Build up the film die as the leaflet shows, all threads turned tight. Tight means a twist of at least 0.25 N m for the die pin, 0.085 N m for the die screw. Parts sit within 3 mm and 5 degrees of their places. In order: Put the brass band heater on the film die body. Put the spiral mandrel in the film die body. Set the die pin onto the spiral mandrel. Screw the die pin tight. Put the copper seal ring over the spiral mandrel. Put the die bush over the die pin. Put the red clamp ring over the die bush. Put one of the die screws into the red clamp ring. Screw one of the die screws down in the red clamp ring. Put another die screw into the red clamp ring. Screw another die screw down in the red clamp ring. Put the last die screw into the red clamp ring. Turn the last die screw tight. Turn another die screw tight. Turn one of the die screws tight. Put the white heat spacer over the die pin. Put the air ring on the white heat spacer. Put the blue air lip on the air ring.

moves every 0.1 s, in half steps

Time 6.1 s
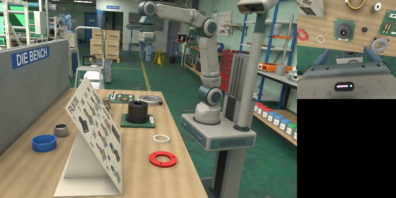C516 R495536558500600500474500597110e575494590

B517498447
B515499455
B512499463
R501500498 B510499471
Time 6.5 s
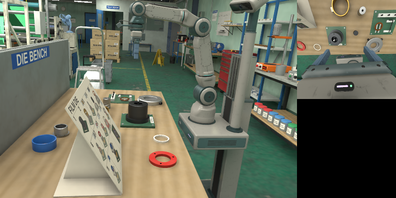C516 R483536573500600500488500599110e567494593

B506499480
B503499490
R502498497 B504499497
B511499499
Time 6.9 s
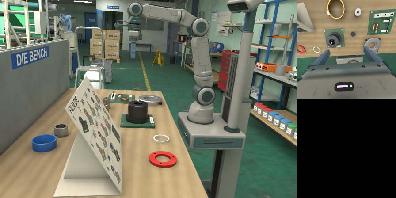C516 R481536576500600500492500600110e565494594

B516499500
B513499502
hold
R504498501
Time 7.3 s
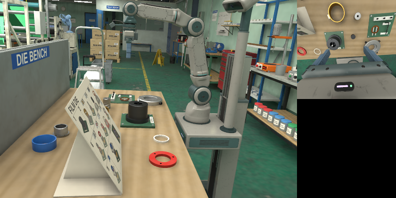C516 R475537576500600500492500600110e560494594

hold
hold
hold
hold
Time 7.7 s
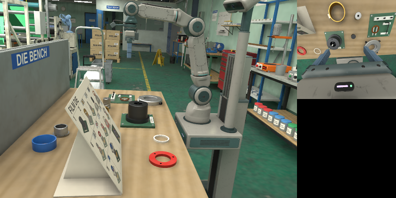C516 R476536576500600500491500600110e561494594

hold
hold
hold
R490514490500506500460 B500500500
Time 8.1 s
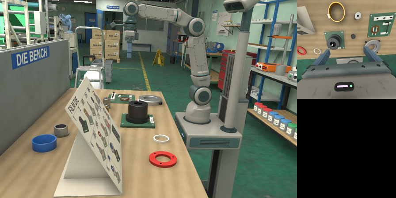C516 R476536576500600500492500600110e561494594

R477530477500514500460
R461550462500528500462
R453564453500542500500
R449572448500552500500
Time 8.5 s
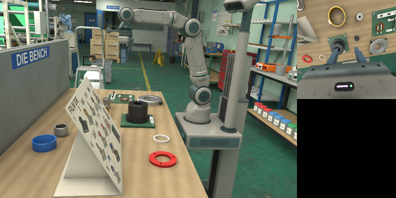C516 R469546569500600500510500599052e554496591

R446576445500560500500
R448576447500566500500
R446578448500568500500
R449580448499570502500
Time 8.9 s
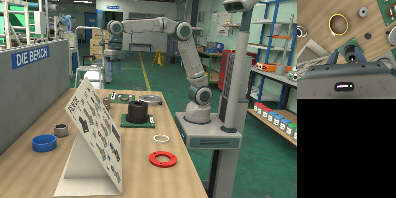C516 R458562558500600501553499585052e541501585

R451582449499570502500
R454584452499566502500
R453586456500560500500
R461588462500552500500
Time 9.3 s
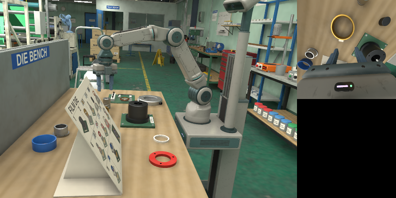C516 R448579548500600500586499551052e530509577

R469584468499542502500
R484568482499528502500
R493548492500514500500
R498524499
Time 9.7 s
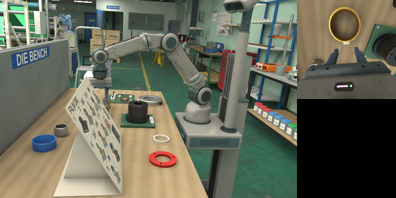C516 R444594543500600500595500531052e524515572

hold
hold
hold
hold
R500522500
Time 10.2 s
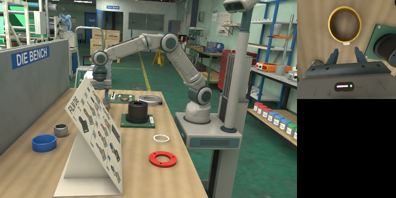C516 R444595543500600500595500531052e524515572

R499546502
R499568502
R502572501499500502500
R502568501
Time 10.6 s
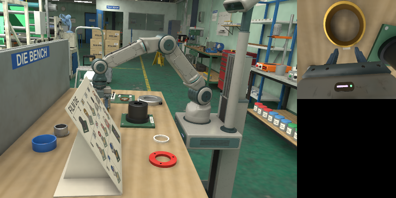C516 R444607543500600500595500531052e521517571

R500558500
R499538502
R500522503500500500460
R499508504500500500460
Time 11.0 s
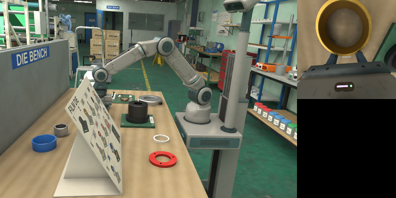C516 R444615543500600500595501532053e520519570

R498506506500500500460
R497504508500502500473
hold
hold
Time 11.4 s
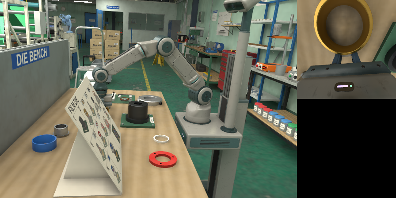C516 R444615542500600500595500531028e519519569

R497486508500498500500
R499464507500496500500
R512434507502486501500
R530416503502474501500
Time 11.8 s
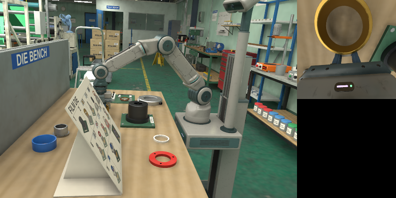C516 R444609544500600500594500535028e522517571

R550408501502464501500
R563414506500458500500
R577424509501452498500
R584432509501448498500
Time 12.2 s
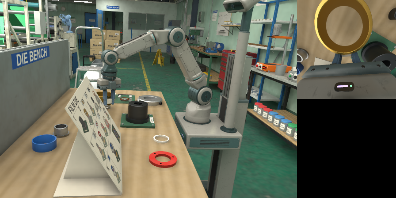C516 R457592545500600499580501560028e535506577

R589440509502446501500
R593446511502444501500
R597452512503442500500
R596458514501444498500
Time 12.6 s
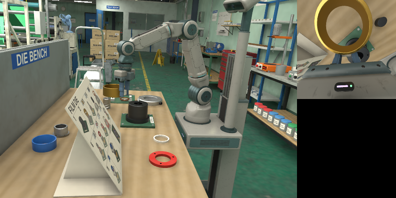C516 R476581547500600500549500587028e552497585

R601468513500446500500
R603478514500448500500
R603494511502452501500
R595510511502456501500
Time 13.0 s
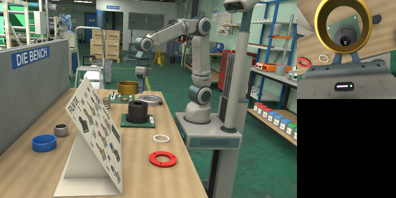C516 R497577550500600500513500599028e570492592

R577534509500466500500
R551550506500474500500
R525552504500484500500
R509540502500492500500
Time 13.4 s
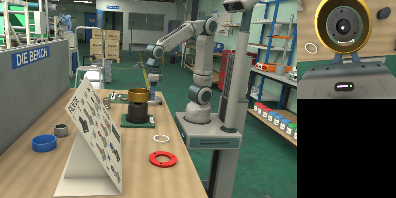C516 R509586551500600500493500600028e577492595

R502520501
hold
hold
R500498500
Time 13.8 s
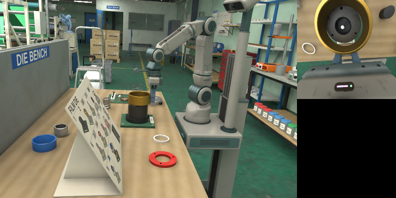C516 R509589551501600500492500600028e576492594

R498498499500500503500
R497500498501500506500
R497502498
R498508499499500504500
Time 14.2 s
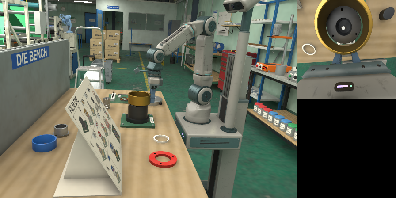C516 R509589551498600500492500600028e576492594

R500516500
R500526500
R500536500
R502550501502502497500
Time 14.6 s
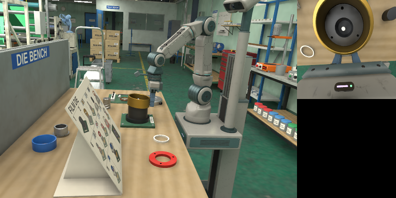C516 R508595550496600499492500600028e575492593

R503554502
R503552502
R505554504
R505550504
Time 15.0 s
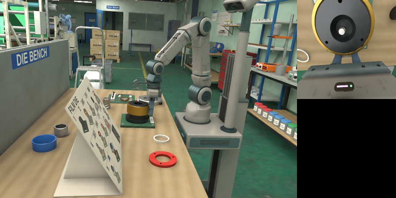C516 R508606550498600500492500600028e568493590

R503530502
R503510502
hold
hold
hold
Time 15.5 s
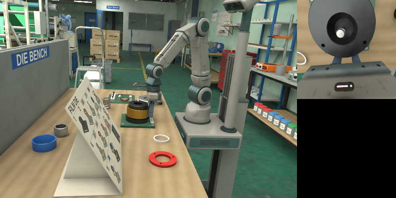C516 R508608550498600500492500600028e566493589

R503500502500500500515
hold
R502500501
hold
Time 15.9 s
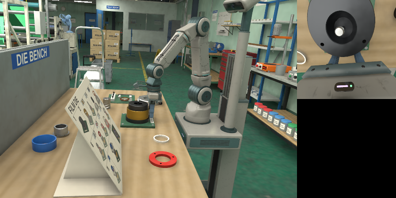C516 R509608551498600500492500600043e566493589

R500490500
R500470500
R500444500500500500525
R499424502
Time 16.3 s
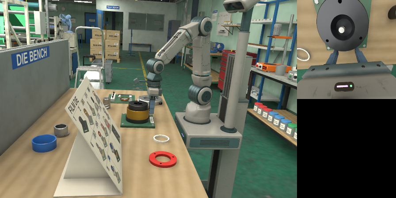C516 R509600551498600500492500600067e569493591

R487414510
R466414524
R445424538501502498500
R429440549
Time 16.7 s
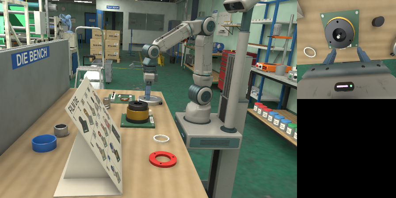C516 R501583556498600500493500600068e575492594

R420454557
R415466561
R414476562500500500500
R411484562
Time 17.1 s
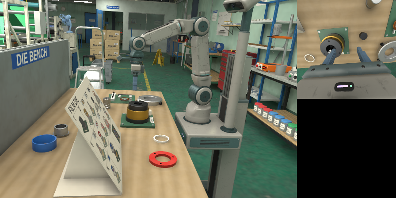C516 R483577569499600500493500600068e566493593

R411490562
R411496562
R411504562501502498500
R411512562
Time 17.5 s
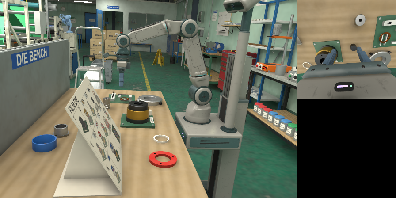C516 R464576582500600501494499600068e552496592

R411522562
R415532561
R425548554
R438564543
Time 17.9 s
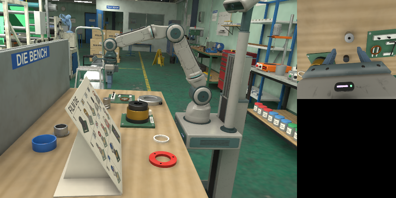C516 R448584594500600501494499600068e535503594

R459566529
R481556515
R496536502
hold
